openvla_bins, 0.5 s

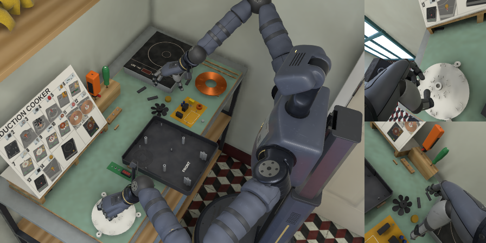R -60 -153 1730, -8 61 79, -98 -18 4, 96, tips 15 -12 123, 21 106 124, 4 106 125, -13 107 122, -28 104 102. L -245 320 1440, -6 57 82, 98 -11 15, 14, tips 18 -26 106, 17 -67 107, 7 -44 74, -10 -41 66, -22 -40 59. Base. Camera 2253, 8 -61 -79

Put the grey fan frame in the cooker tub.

128 128 128 128 128 128 255 128 128 128 128 128 128 128 128 128 128 128 128 128 128 128 131 126 121 122 113 115 39 128 128 128 128 128 128 128 128 128 128 129 128 128 128 128 128 128 128
